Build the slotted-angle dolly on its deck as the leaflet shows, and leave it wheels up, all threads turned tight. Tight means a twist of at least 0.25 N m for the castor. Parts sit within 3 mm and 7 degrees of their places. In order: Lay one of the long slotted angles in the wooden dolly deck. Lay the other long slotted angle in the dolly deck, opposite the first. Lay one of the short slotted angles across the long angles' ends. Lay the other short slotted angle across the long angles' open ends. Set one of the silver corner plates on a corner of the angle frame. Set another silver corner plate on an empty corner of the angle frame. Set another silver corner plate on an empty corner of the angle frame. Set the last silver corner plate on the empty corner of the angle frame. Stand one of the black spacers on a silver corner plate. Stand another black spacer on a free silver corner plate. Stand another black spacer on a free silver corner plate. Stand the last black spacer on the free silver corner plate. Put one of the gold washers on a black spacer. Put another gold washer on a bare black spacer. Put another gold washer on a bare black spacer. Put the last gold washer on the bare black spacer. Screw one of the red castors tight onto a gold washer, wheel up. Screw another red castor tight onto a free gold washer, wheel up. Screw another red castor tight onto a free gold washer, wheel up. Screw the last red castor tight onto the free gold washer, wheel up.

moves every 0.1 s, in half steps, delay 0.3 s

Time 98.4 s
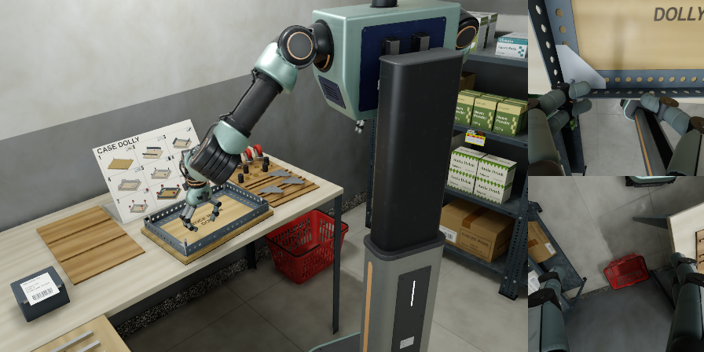C527 R604667674500600500406500466126t500425646i512574647m488574647e629628601 L440699563500600500582500557058t500538636i512463637m488463637e465611492

L525498516500542500500
L512498508500522500500
L504498501
hold
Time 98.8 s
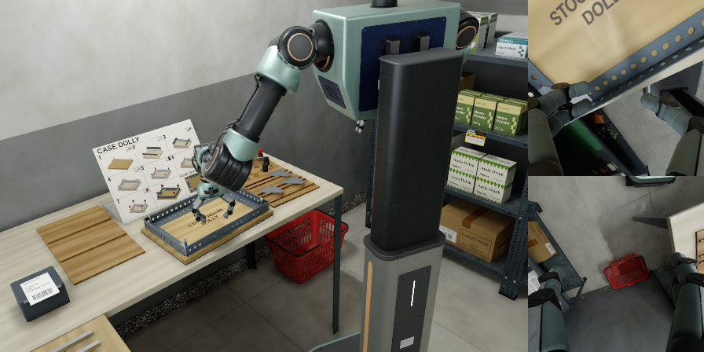C527 R604667674500600500406500466126t500425646i512574647m488574647e629628601 L448699569500600500600500510058t500538636i512463637m488463637e472618496

hold
hold
hold
B502500496
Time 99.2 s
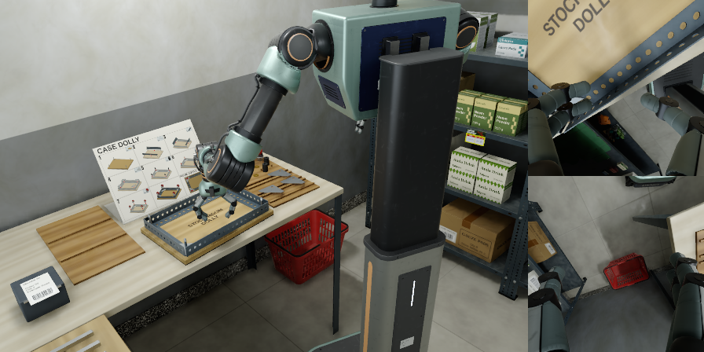C527 R604667674500600500406500466126t500425646i512574647m488574647e629628601 L449699570500600500600500503058t500538636i512463637m488463637e473619497

B509500483
B519499466
B528498451
B534498440
B538497433
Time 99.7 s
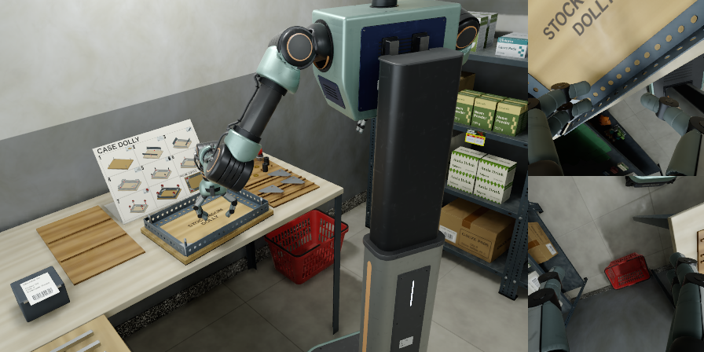C527 R607667674500600500405500468126t500425646i512574647m488574647e630628601 L450699573500600500600500502058t500538636i512463637m488463637e472619500

B538497432
B534497438
B527498449
B519499464
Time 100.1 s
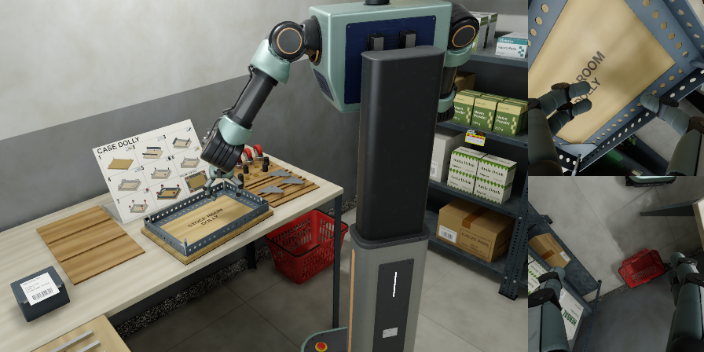C527 R627667681500600500401500484126t500425646i512574647m488574647e638627604 L455699607500600500599500485058t500538636i512463637m488463637e465619531

B510500481
hold
hold
hold
